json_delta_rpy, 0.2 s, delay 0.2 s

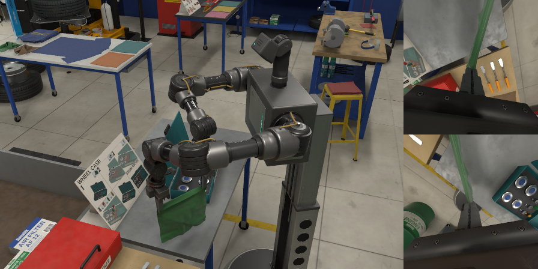R 371 69 1089, 0 0 -100, 43 -90 0, 2. L 568 161 1078, 0 0 -100, -43 90 0, 3. Base. Camera 557 1325 2168, -12 -83 -54, -99 15 -2

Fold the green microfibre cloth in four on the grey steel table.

{"right": {"grip": 0.00}, "left": {"grip": 0.03}}
